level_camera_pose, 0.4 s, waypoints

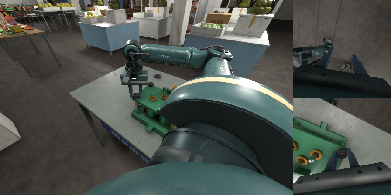R -50 346 414, 0 100 0, -100 0 2, 31. L -441 233 -237, 0 100 -1, -82 0 57, 60. Base. Head -54 41. Camera 1309, 0 66 75, 100 0 0
R487587354500600500400500502031 L390558191500600499418500557060 B500500500 E500500

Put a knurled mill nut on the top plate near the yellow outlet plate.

R487587354500600500400500503042
